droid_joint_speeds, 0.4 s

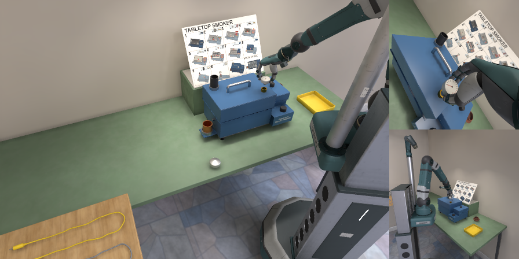R joints -52 7 128 8 -1, 335 381 295, 1 -1 -100, 60 80 0, 37, tips 14 20 124, 24 71 126, 6 71 125. Torso joints 650. Base. Camera -725 529 960, 71 13 -69, 15 -99 -3

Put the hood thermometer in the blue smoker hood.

[0.04, 0.13, 0.02, -0.15, -0.02, 0.78, 0.000, 0.000, 0.000, 0.000, 0.000, 0.000, 0.000, 0.000, 0.000, 0.000, 0.000, 0.000, 0.002]
